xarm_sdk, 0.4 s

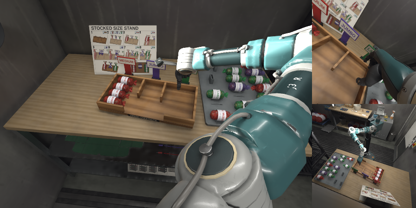R 337 -606 989, 2 -6 -100, 46 -89 6, 40, tips 15 9 125, 15 85 126, 6 44 74, -10 40 66, -22 39 60. Base. Head -55 48. Camera 96 -71 1472, 38 -54 -75, -82 -57 0
arm.set_servo_cartesian([336.6, -606.5, 989.0, 176.5, 0.5, 27.3])
arm.set_gripper_position(356)
arm.move_thumb(15.1, 8.9, 124.5)
arm.move_index(15.2, 84.6, 125.6)
arm.move_middle(6.1, 43.6, 74.3)
arm.move_ring(-9.9, 40.1, 65.7)
arm.move_little(-21.6, 39.0, 59.8)
base.move(0.0, 0.0, 0.0)
head.move(-55.0, 48.0)

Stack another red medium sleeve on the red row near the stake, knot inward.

arm.set_servo_cartesian([220.0, -625.1, 982.5, 178.1, 0.7, 28.6])
arm.set_gripper_position(360)
arm.move_thumb(15.2, 8.8, 124.5)
arm.move_index(15.2, 84.7, 125.5)
arm.move_middle(6.1, 43.7, 74.4)
arm.move_ring(-10.0, 40.0, 65.7)
arm.move_little(-21.4, 39.1, 59.9)
base.move(-0.1, -0.2, 0.0)
head.move(-54.9, 48.0)
